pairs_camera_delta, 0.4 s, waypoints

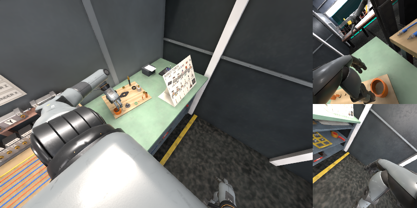R 308 454 546, 0 61 79, 64 -61 47, 96, tips 17 -13 122, 29 106 123, 6 107 125, -18 107 121. L -315 6 801, 0 62 79, -83 -44 34, 69, tips 17 -4 124, 27 -89 125, 6 -90 125, -13 -40 67. Base. Head 40 52. Camera 1544, 0 -62 -78

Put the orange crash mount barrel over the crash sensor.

R: position x=+1 y=-1 z=+1 rotation rx=-0.1 ry=-0.1 rz=+0.1 thumb thumb_x=+0 thumb_y=+0 thumb_z=+0 index index_x=+0 index_y=+0 index_z=+0 middle middle_x=+0 middle_y=+0 middle_z=+0 ring ring_x=+0 ring_y=+0 ring_z=+0 | L: position x=+1 y=-1 z=+1 rotation rx=-0.1 ry=-0.1 rz=+0.1 grip=-1 thumb thumb_x=+0 thumb_y=+0 thumb_z=+0 index index_x=+0 index_y=+0 index_z=+0 middle middle_x=+0 middle_y=+0 middle_z=+0 ring ring_x=+0 ring_y=+0 ring_z=+0 | base forward=-10 left=+0 turn_left=+0.0 | head pan=-0.1 tilt=+0.0
